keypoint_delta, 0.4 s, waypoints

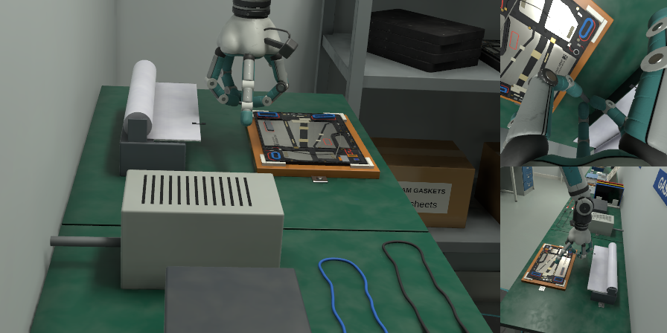R 17 410 1304, 0 100 0, -96 0 29, 20, tips 0 -18 132, 111 -36 129, 11 15 132, -11 15 132, -111 -36 130. Base. Camera 488, 2 37 93, 100 -6 0

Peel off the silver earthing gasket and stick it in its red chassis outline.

R580505508481500481521501519t500499499i500499500m499500500r501499500l499500499
